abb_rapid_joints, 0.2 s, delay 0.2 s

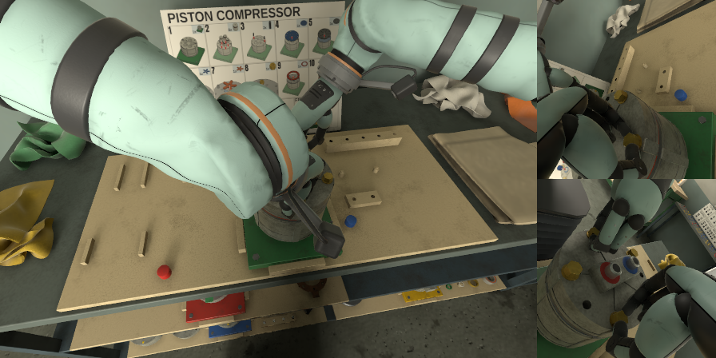R joints 103 55 -73 88 159 -90 -39, 503 -65 161, 0 0 -100, -47 88 0, 2, tips 14 27 90, 15 48 92, 6 37 57. L joints 139 44 -99 127 90 -62 107, 403 -51 160, 0 0 -100, -83 56 0, 3, tips 14 -26 90, 15 -48 93, 6 -37 58. Torso joints 154. Base. Head -1 37. Camera 208 -2 458, 62 -1 -78, -2 -100 0
T_ROB_R: MoveAbsJ [103.2,54.5,-73.3,88.3,158.5,-89.9,-38.9], vmax, fine, tool0;
T_ROB_R: g_MoveTo 2.4;
T_ROB_R: Set_thumb [14.5,27.2,90.4];
T_ROB_R: Set_index [15.3,47.8,91.8];
T_ROB_R: Set_middle [5.8,36.7,56.6];
T_ROB_L: MoveAbsJ [138.7,43.5,-99.3,127.0,90.0,-62.2,107.3], vmax, fine, tool0;
T_ROB_L: g_MoveTo 3.4;
T_ROB_L: Set_thumb [13.5,-26.1,90.5];
T_ROB_L: Set_index [15.2,-47.6,92.7];
T_ROB_L: Set_middle [5.7,-36.6,57.8];
Set_torso [153.9];
Set_base [0.0,0.0,0.0];
Set_head [-1.0,37.0];

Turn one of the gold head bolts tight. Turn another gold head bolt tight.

T_ROB_R: MoveAbsJ [102.9,55.5,-73.3,89.8,157.0,-87.5,-37.4], vmax, fine, tool0;
T_ROB_R: g_MoveTo 0.0;
T_ROB_R: Set_thumb [16.7,44.0,80.7];
T_ROB_R: Set_index [19.3,29.8,78.7];
T_ROB_R: Set_middle [5.8,36.7,53.7];
T_ROB_L: MoveAbsJ [138.2,43.8,-98.9,126.9,90.2,-61.5,104.5], vmax, fine, tool0;
T_ROB_L: g_MoveTo 0.0;
T_ROB_L: Set_thumb [17.4,-44.2,80.2];
T_ROB_L: Set_index [19.8,-29.4,78.6];
T_ROB_L: Set_middle [5.7,-36.7,53.3];
Set_base [0.0,-0.1,0.0];
